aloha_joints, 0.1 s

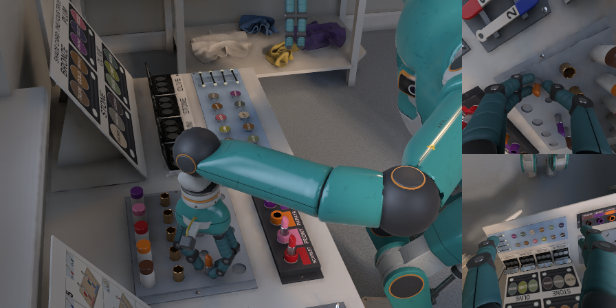R joints 137 55 -65 114 117 -100 4, 385 -49 256, 0 0 -100, 0 100 0, 126, tips 0 -75 146, 12 74 147, -12 74 147. L joints 82 79 -47 88 -94 92 8, 551 392 27, -4 1 -100, 94 -33 -4, 13, tips 0 15 146, 12 -15 147, -12 -17 146. Torso joints 318. Camera 518 1133 816, -1 -80 -60, -100 1 0
[1.429, 1.380, -0.817, 1.528, -1.643, 1.614, 0.143, 0.11, 0.000, 0.015, 0.146, 0.012, -0.015, 0.147, -0.012, -0.017, 0.146, 2.390, 0.962, -1.140, 1.997, 2.047, -1.744, 0.076, 1.00, 0.000, -0.075, 0.146, 0.012, 0.074, 0.147, -0.012, 0.074, 0.147, 0.318]

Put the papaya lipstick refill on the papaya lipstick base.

[1.429, 1.381, -0.817, 1.529, -1.643, 1.614, 0.143, 0.04, 0.000, 0.010, 0.146, 0.012, -0.010, 0.147, -0.012, -0.013, 0.146, 2.390, 0.962, -1.140, 1.997, 2.047, -1.744, 0.076, 1.00, 0.000, -0.075, 0.146, 0.012, 0.074, 0.147, -0.012, 0.074, 0.147, 0.318]
